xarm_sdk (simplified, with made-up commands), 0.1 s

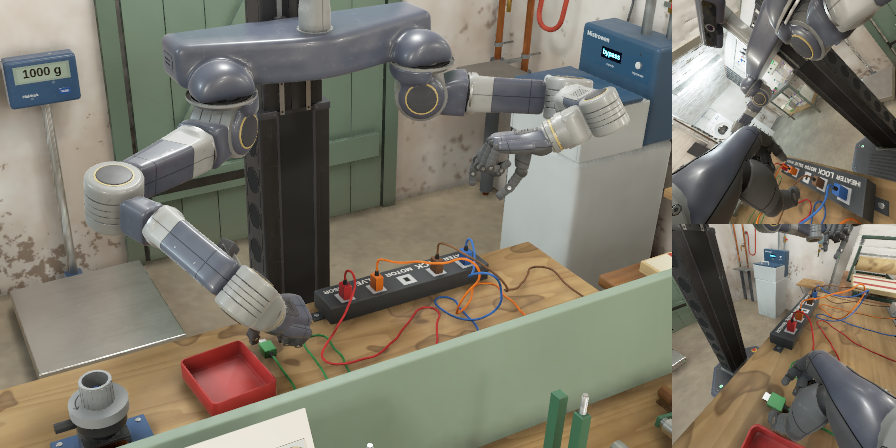R 395 -265 45, -51 -12 -85, -14 99 -6, 24, tips 15 20 124, 15 74 125, 7 43 74, -10 40 66, -22 39 59. L 360 184 200, -9 -41 -91, 65 67 -36, 24, tips 15 -20 124, 15 -74 125, 6 -44 74, -10 -40 66, -21 -39 59. Base. Camera 1516 -717 900, -78 40 -48, 46 89 0
right.set_servo_cartesian([395.3, -264.9, 45.4, -175.9, -31.3, -174.2])
right.set_gripper_position(212)
right.move_thumb(15.2, 19.8, 124.3)
right.move_index(14.8, 74.4, 125.0)
right.move_middle(6.5, 43.2, 74.3)
right.move_ring(-9.6, 39.9, 65.7)
right.move_little(-21.7, 39.4, 59.0)
left.set_servo_cartesian([360.2, 183.6, 200.4, -158.2, 11.7, 140.6])
left.set_gripper_position(215)
left.move_thumb(15.2, -19.6, 124.1)
left.move_index(15.0, -74.2, 125.4)
left.move_middle(6.3, -43.7, 73.9)
left.move_ring(-10.0, -40.2, 66.1)
left.move_little(-21.4, -38.7, 59.3)
base.move(0.0, 0.0, 0.0)

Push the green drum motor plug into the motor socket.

right.set_servo_cartesian([390.9, -259.7, 36.0, -174.8, -31.4, -172.8])
right.set_gripper_position(210)
right.move_thumb(15.4, 19.7, 124.3)
right.move_index(14.7, 74.4, 125.0)
right.move_middle(6.5, 43.3, 74.4)
right.move_ring(-9.7, 39.8, 65.8)
right.move_little(-21.6, 39.4, 59.1)
left.set_servo_cartesian([360.1, 183.3, 200.2, -158.2, 11.7, 140.6])
left.set_gripper_position(218)
left.move_thumb(14.9, -19.0, 124.1)
left.move_index(14.9, -73.8, 125.4)
left.move_middle(6.3, -43.8, 74.1)
left.move_ring(-10.0, -40.2, 66.2)
left.move_little(-21.1, -38.7, 59.3)
